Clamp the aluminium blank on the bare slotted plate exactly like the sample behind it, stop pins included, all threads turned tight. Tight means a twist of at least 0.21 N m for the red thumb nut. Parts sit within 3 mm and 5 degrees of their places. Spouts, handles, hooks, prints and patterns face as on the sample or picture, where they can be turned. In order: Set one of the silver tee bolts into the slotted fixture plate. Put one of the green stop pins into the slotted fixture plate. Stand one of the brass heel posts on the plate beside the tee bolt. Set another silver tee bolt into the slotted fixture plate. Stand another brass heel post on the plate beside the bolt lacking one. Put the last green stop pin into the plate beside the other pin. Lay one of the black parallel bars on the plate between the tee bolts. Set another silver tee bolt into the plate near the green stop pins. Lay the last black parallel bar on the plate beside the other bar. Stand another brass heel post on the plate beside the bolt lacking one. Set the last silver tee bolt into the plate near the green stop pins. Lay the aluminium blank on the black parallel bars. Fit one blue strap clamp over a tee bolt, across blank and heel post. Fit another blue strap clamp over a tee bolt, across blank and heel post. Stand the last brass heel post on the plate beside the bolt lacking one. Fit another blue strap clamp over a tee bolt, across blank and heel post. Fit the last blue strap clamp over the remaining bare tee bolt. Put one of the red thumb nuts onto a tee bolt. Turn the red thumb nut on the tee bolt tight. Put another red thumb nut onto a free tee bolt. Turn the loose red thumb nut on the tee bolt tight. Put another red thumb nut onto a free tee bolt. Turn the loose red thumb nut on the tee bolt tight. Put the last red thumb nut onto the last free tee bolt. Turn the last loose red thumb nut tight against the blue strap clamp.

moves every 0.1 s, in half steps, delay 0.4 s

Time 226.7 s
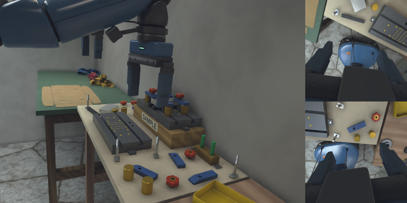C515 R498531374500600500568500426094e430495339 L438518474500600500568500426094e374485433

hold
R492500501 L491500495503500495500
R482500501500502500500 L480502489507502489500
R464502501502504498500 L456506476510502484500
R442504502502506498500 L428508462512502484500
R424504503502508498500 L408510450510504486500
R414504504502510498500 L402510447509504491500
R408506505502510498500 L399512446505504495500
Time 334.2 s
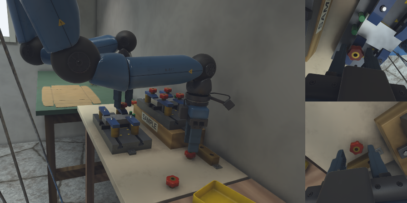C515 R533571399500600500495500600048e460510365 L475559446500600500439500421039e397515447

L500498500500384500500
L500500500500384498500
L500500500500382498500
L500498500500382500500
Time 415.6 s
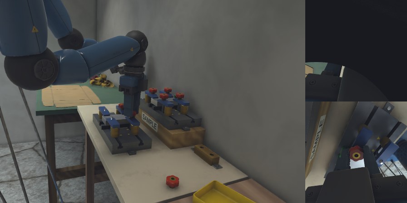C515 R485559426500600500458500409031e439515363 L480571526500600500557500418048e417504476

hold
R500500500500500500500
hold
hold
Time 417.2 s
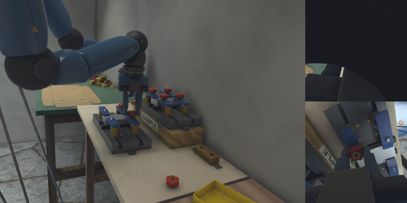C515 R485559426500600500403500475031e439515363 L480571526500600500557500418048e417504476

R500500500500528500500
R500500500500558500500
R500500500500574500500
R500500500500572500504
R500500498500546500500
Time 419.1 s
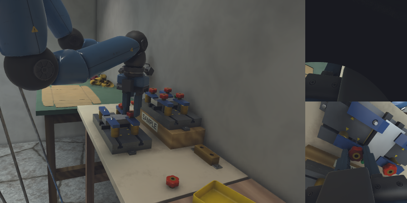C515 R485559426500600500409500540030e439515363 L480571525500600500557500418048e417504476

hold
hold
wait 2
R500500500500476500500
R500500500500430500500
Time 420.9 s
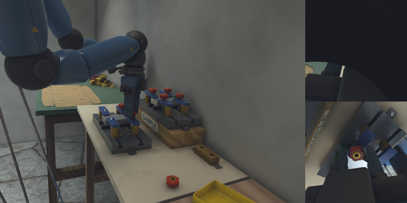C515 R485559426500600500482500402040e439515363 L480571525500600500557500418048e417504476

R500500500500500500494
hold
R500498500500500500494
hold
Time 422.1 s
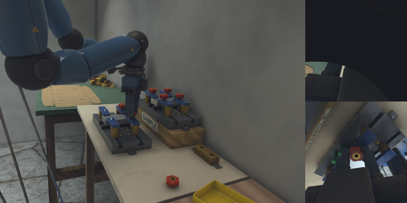C515 R486559426500600500475500403031e439515363 L480571525500600500557500418048e417504476

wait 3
R498500500500488500500
R498498500500474500500
R500496500
R500492500500500500500
R500492500500548500500
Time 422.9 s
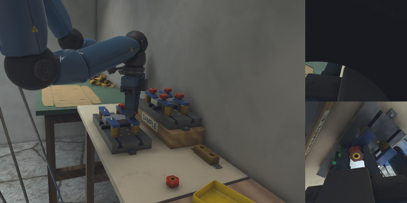C515 R485559426500600500474500404031e439515363 L480571525500600500557500418048e417504476

R500492500500596500500
R500492500500616500500
R500494500500618500500
R500496500500620500500
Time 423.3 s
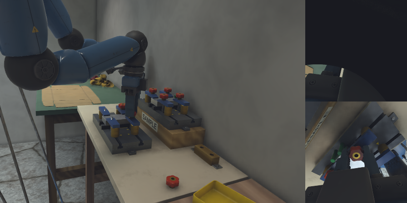C515 R485559426500600500483500402031e439515363 L480571526500600500557500418048e417504476

R500498500500618500500
R500500500500620500500
R500500500498612500510
R500500500498570500508
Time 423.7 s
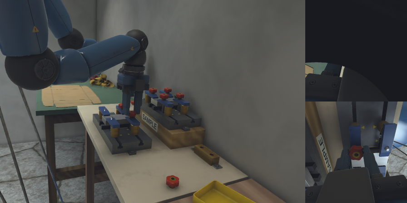C515 R485558426500600500412500453031e439515363 L480571526500600500557500418048e417504476

hold
R498500498500490500500
R498500498500470500500
R500500500500462500500
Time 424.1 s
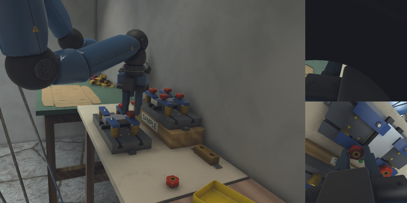C515 R485558426500600500404500526031e439515363 L480571525500600500557500418048e417504476

R500500500500462500500
R500500500500462500500
R500500500500456500500
R500500500500428500500
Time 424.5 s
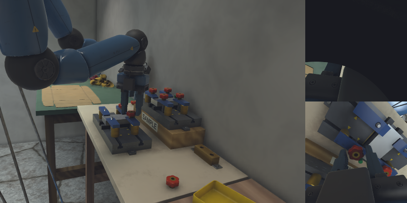C515 R485558426500600500403500522039e439515363 L480571525500600500557500418048e417504476

R500500500500398500500
R500500500500386502500
R500500500500384502500
R500500500500382500500
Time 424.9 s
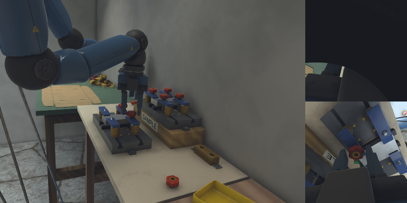C515 R485558426500600500400500495039e439515363 L480571526500600500557500418048e417504476

R500502498500382500500
R498502500500382500500
R498500500500384500500
R500500500500384500500
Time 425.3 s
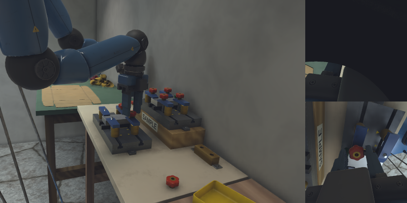C515 R485558426500600500445500416039e439515363 L480571525500600500557500418048e417504476

R500500500500382502500
R500500500500382502500
R500500500500382500500
R500502498500382500500
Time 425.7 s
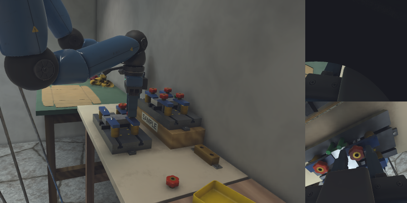C515 R485559426500600500531500405039e439515363 L480571525500600500557500418048e417504476

R500502498500390500494
R500500500500432500500
R500500500500474500500
R500500500500480500500
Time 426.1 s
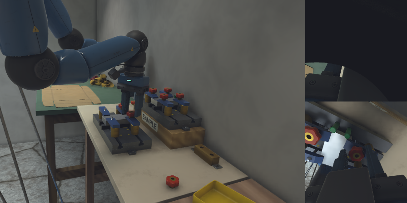C515 R485559426500600500594500465039e439515363 L480571525500600500557500418048e417504476

R500498500500472500500
R500494500500482500494
R500492500500504500500
R500492500500550498500
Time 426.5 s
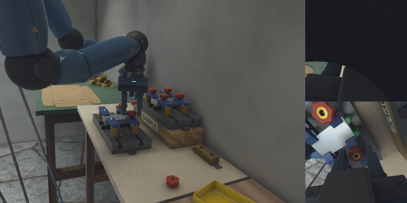C515 R485559426500600500600500509035e439515363 L480571525500600500557500418048e417504476

R500492500500594498500
R500494500500614500494
R498496500500618500504
R498498500500620500500
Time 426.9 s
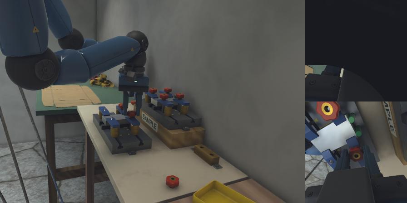C515 R485559426499600500598501517031e439515363 L480571526500600500557500418048e417504476

R498498500500620500500
R498498500500620500500
R498498500502618500500
R498500500500620500500
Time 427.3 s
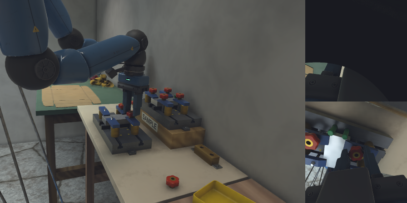C515 R486558426500600500575500434031e439515363 L480571525500600500557500418048e417504476

R498500500500620500504
R500500500500620500504
R500500500500618500500
R500500500500620498500
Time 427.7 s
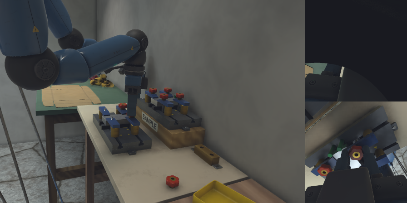C515 R485558426500600500495500400031e439515363 L480571525500600500557500418048e417504476

R500500500500614498500
R500500500500586500500
R500500498500558500500
R500500498500544500500
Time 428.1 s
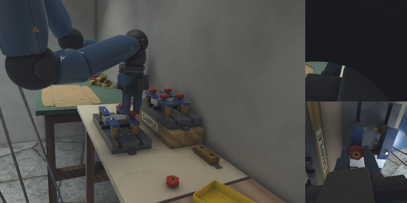C515 R485558426500600500426500433031e439515363 L480571526500600500557500418048e417504476

R500500500500540500504
R498500500500540500500
R500500500500540500500
R500500500500530500500
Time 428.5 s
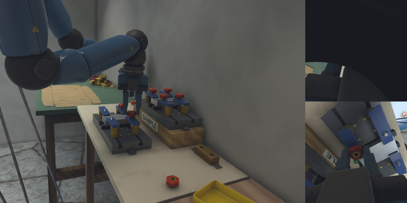C515 R485558426500600500400500496030e439515363 L480571526500600500557500418048e417504476

R500500500500520500500
R500500500500516500500
R498500500500516500500
R498500500500516500500
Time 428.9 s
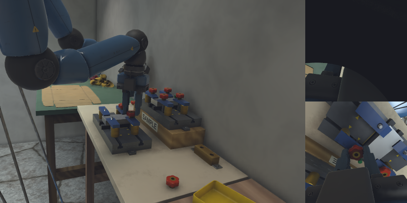C515 R485558426500600500403500524030e439515363 L480571526500600500557500418048e417504476

R498500498500514500510
R498500498500510500509
R498500500500498500500
R498500500500452500500
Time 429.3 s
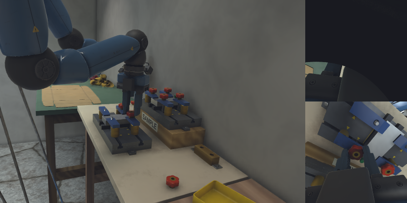C515 R486558426500600500406500535030e439515363 L480571525500600500557500418048e417504476

R500500500500406500500
R502500500500388500500
R500500500500384502500
R500500500500382502500
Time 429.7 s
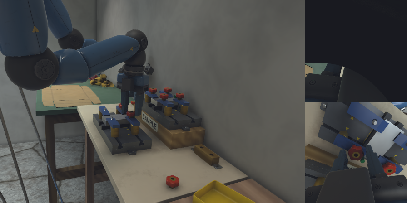C515 R485558426500600500406500534040e439515363 L480571525500600500557500418048e417504476

R500500500500382500500
R500500500500382500500
R500500500500382500500
R500502500500384500500
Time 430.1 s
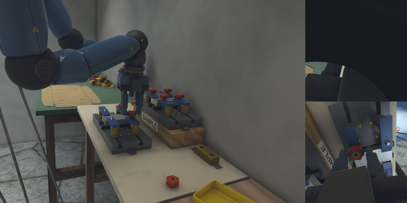C515 R485559426500600500412500452039e439515363 L480571525500600500557500418048e417504476

R500502498500382500500
R500500498500382500500
R500500500500384500500
R500500500500384500500
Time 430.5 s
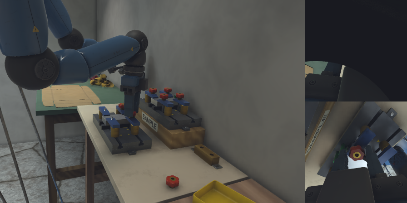C515 R485559426500600500472500404039e439515363 L480571525500600500557500418048e417504476

R500500500500382500500
R498500500500382500500
R498502500500392500494
R500500500500432500500
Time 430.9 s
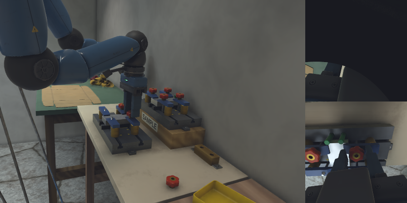C515 R485559426500600500566500425039e439515363 L480571525500600500557500418048e417504476

R500500500500472500500
R500500500500480500500
R500498500500474500500
R500494500500482500494
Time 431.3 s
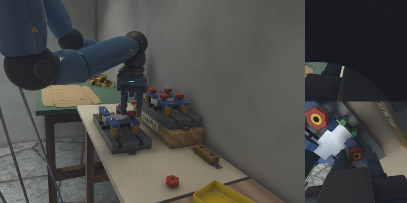C515 R485559426500600500600500498039e439515363 L480571525500600500557500418048e417504476

R500492500
hold
R500492500500500500494
hold
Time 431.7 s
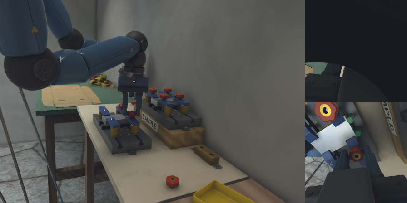C515 R485559426500600500599500515031e439515363 L480571525500600500557500418048e417504476

hold
R500492500500526500490
R500492500500554500500
R500492500500564500500
R500494500500562500500
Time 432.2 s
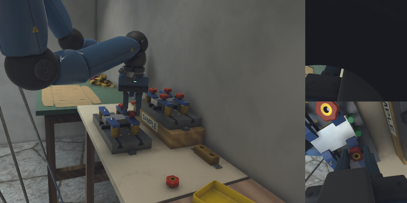C515 R485559426500600500599500516030e439515363 L480571526500600500557500418048e417504476

R498494500500542500500
hold
R498494500500506500500
hold
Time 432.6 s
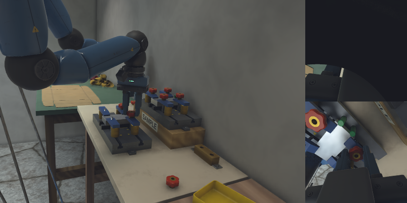C515 R485559426500600500598500481030e439515363 L480571526500600500557500418048e417504476

L498502500
L498516500500506500500
L500530500500512500500
L500532498
R498494498500504500511 L500526498500502500460
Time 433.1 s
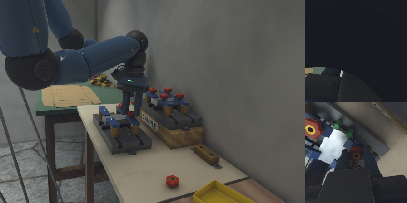C515 R485559426500600500595500469030e439515363 L480571525500600500557500418048e417504476

L498514500500500500460
L498502500500500498460
L498498498500500498460
L498500498500500500469
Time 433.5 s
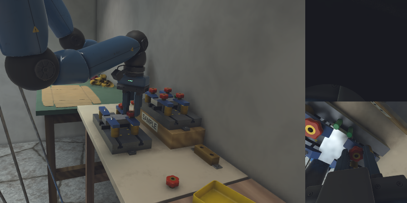C515 R485559426500600500595500469030e439515363 L480576525500600500553500415048e418503477

hold
R502500500 L502496500
R505486493500496500500 L502482500
R508474483500492500507 L500462500
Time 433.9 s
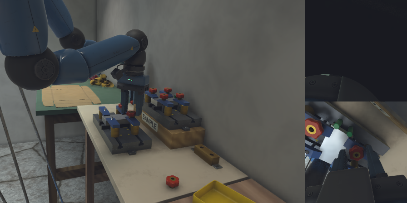C515 R485558426500600500595500468041e439515363 L479578525500600500553500415030e418503477

R522472452500480500500 L498436498500498500500
R537478420500464500500 L496418488500492500500
R546488400500456500500 L490420461500472500500
R552496394498454500500 L484436430500450502500
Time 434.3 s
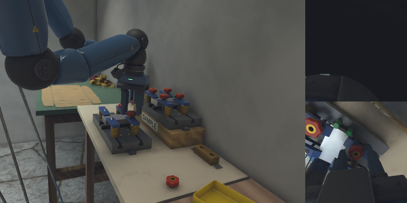C515 R486557426500600500595500469041e439515363 L480577525500600500553500415030e418503477

R552500394498452500500 L478464404500430502500
R552500394500452498500 L474488389500416500500
R551500392500452498500 L471498381498412500500
R552500394498452500500 L471500381498410500500
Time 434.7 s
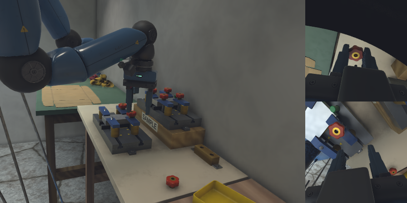C515 R493552411500600501600500492048e437516358 L479561522501600500561500421030e415506473

R552506396498452500500 L471502381500410500500
R549514402498456498500 L471502381500410500500
R536534424498466498500 L473502383498412500500
R525554448498476498500 L473502385498414500500
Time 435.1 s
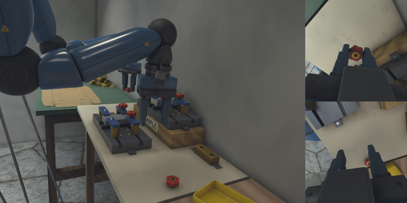C515 R504552390500600501597500523048e436516354 L474556502500600501592500460030e405512460

R514562472 L472502387500414500500
R505560489500496500500 L472502389500416498500
R500548498500498500500 L476502400498424498500
R500532500 L480500414498434500500
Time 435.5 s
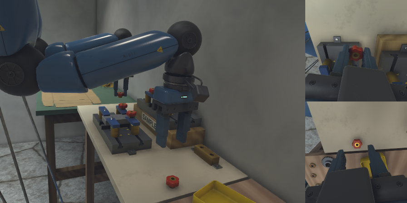C515 R515556367499600501582500557048e439516353 L468556472500600501594500534030e393515451

R500516500 L485500436498452500500
L492502459498470500500
R500500500 L497502480500484500500
L499500494500494500500
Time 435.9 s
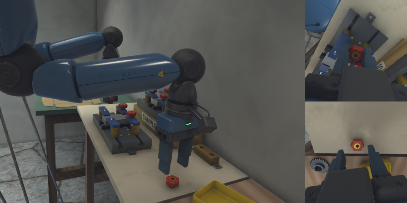C515 R517569364499600500579500561048e438516353 L462556449500600501557499582030e384516448

hold
hold
L500502500
L500504500
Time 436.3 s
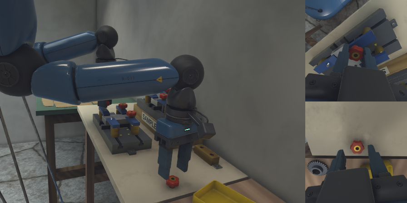C515 R517571364500600500579500561048e438516353 L460556439500600500535500594030e383516447

L498508500
L498508500
L500508500
L500508500
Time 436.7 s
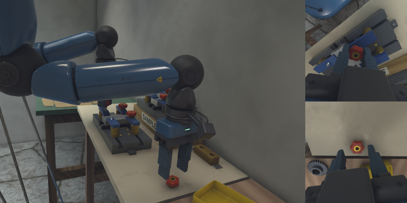C515 R517571364500600500579500561048e438516353 L460557439500600500534500594030e383516447

L500506498
hold
hold
L500504500500550500500
